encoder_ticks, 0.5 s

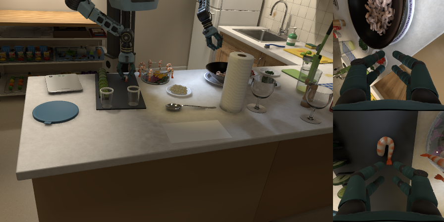R joints 58 72 -96 111 65 -61 -8, 364 -319 961, 0 0 -100, 59 81 0, 18, tips 18 -17 131, 19 17 131, -19 16 130, -19 -17 131. L joints 70 70 -95 118 35 -59 76, 511 308 1075, 57 12 -81, -80 -13 -58, 15, tips 19 16 131, 19 -15 131, -19 -16 131, -19 15 131. Torso joints 914. Base. Camera 1552 -1268 1570, -59 65 -47, 71 70 9
2708,2868,960,3313,2793,1358,1960,18,18,-17,131,19,17,131,-19,16,130,-19,-17,131,2840,2849,963,3388,2442,1372,2918,15,19,16,131,19,-15,131,-19,-16,131,-19,15,131,914,0,0,2048

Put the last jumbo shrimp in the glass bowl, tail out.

2742,2868,972,3302,2833,1325,1696,54,19,-36,131,19,35,131,-19,35,130,-19,-35,131,2839,2849,963,3388,2442,1372,2918,15,19,16,131,19,-16,131,-19,-16,131,-19,16,131,914,0,0,2048
